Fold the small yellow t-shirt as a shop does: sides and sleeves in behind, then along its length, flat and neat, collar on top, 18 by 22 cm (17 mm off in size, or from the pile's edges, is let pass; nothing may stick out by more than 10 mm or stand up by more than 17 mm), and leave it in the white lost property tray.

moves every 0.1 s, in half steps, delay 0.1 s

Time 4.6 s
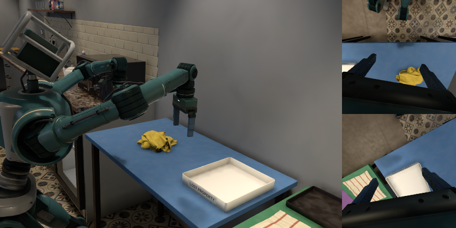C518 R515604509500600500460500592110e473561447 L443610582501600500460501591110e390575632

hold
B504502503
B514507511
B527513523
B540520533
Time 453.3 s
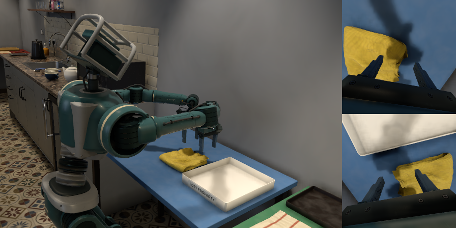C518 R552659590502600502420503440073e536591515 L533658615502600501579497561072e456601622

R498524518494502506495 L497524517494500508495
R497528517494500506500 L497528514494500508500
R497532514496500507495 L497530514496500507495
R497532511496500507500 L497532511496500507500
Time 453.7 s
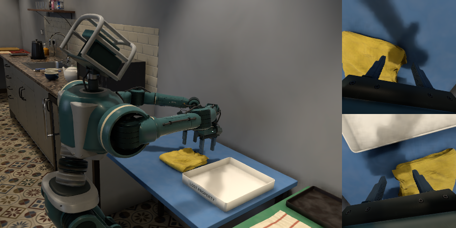C518 R552664593497600497420495440062e532596523 L532663619497600497579505561061e458603619

R500532506494500506500 L497532506496500507500
R499532501496500504500 L499530501
R500530500 L499528501499500501500
R500526500500500500500 L500526500499500501500
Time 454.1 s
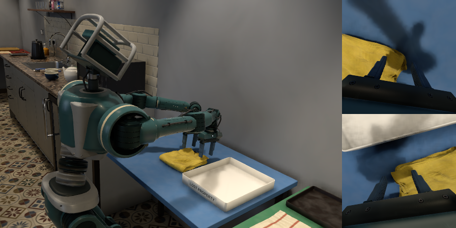C518 R551671594492600494420490441061e527602529 L532670620493600494579509561060e461607615

R500524500 L499524499
R500520500 L499522499
R500516500499500501497 L499516501
R497512500 L500510500
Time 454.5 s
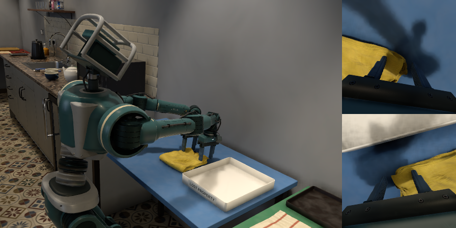C518 R551676594492600494420490441060e526605530 L531674620492599494579510561060e462609614

R500506500 L500506500
hold
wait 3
R500502500
R500504500 L500502500
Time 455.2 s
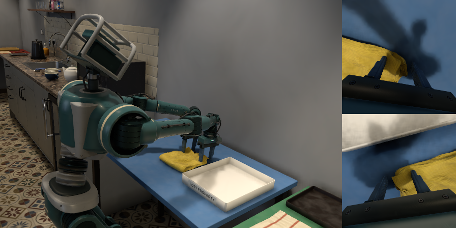C518 R551677594492599493420489441058e524606532 L531676620492600494579510561060e462610613

R500506500 L500506500
R500506500 L500508500
R499506499 L500506500
R499506499 L499506499
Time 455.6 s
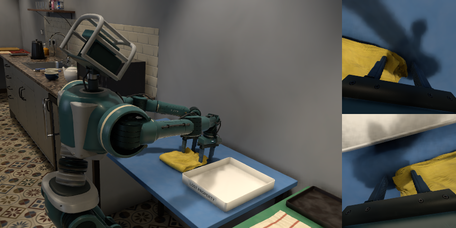C518 R551678594492599493420490441058e524607532 L531676620492600494579510561060e462611613

R500506500 L499506499
hold
hold
hold
